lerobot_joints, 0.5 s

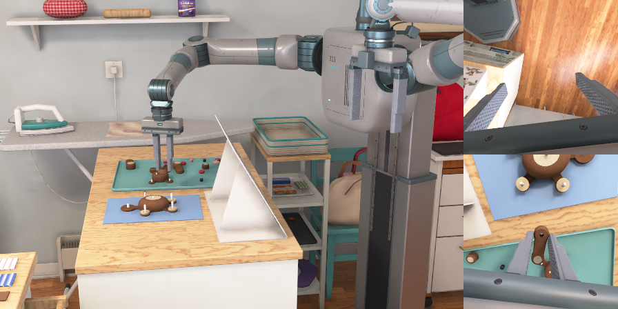R joints 89 55 -103 103 -94 77 0, 586 -350 93, -1 0 -100, 74 -67 0, 28. L joints -5 113 23 120 -61 93 -144, 407 455 398, 0 0 -100, 0 100 0, 128. Torso joints 793. Base. Camera 1360 1517 736, -46 -84 -29, -87 48 -1
{"right_j1.pos": 88.7, "right_j2.pos": 55.0, "right_j3.pos": -103.1, "right_j4.pos": 102.5, "right_j5.pos": -93.7, "right_j6.pos": 76.6, "right_j7.pos": -0.1, "right_grip.pos": 22, "left_j1.pos": -4.7, "left_j2.pos": 112.9, "left_j3.pos": 23.0, "left_j4.pos": 119.6, "left_j5.pos": -61.5, "left_j6.pos": 93.0, "left_j7.pos": -144.0, "left_grip.pos": 100, "t1.pos": 792.8, "forward.pos": 0.0, "left.pos": 0.0, "turn_left.pos": 0.0}

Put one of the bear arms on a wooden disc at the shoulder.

{"right_j1.pos": 85.3, "right_j2.pos": 42.0, "right_j3.pos": -101.3, "right_j4.pos": 85.1, "right_j5.pos": -92.8, "right_j6.pos": 75.3, "right_j7.pos": 2.3, "right_grip.pos": 22, "left_j1.pos": -4.7, "left_j2.pos": 112.5, "left_j3.pos": 22.7, "left_j4.pos": 120.2, "left_j5.pos": -62.0, "left_j6.pos": 92.8, "left_j7.pos": -143.6, "left_grip.pos": 100, "t1.pos": 798.7, "forward.pos": 0.0, "left.pos": 0.1, "turn_left.pos": 0.0}
